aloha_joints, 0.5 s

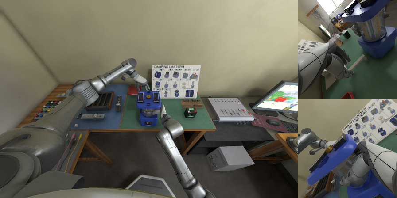R joints 2 1 -37 113 -3 -33 88, 562 76 165, 29 94 -20, 96 -30 0, 88, tips 10 0 134, 25 104 136, 7 104 135, -11 104 131. L joints 62 34 -46 62 99 -78 -66, 731 147 132, 0 -3 -100, 10 99 -3, 30, tips 15 -28 134, 25 -74 136, 6 -74 135, -11 -43 71. Torso joints 782. Base. Head 8 46. Camera 136 13 679, 69 10 -72, 14 -99 0
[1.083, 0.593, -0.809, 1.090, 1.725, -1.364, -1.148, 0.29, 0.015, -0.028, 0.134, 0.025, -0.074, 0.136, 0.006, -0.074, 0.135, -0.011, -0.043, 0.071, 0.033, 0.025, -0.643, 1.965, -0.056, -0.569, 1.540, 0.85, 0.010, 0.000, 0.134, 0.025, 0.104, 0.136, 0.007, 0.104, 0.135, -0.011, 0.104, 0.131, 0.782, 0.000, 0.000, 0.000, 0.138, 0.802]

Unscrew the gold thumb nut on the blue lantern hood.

[1.225, 0.628, -0.803, 1.170, 1.886, -1.708, -1.362, 0.29, 0.015, -0.028, 0.135, 0.025, -0.074, 0.136, 0.006, -0.074, 0.135, -0.011, -0.043, 0.070, 0.033, 0.026, -0.644, 1.966, -0.056, -0.567, 1.540, 0.70, 0.006, 0.024, 0.134, 0.024, 0.095, 0.137, 0.008, 0.095, 0.135, -0.011, 0.100, 0.132, 0.782, 0.000, 0.000, 0.000, 0.138, 0.802]
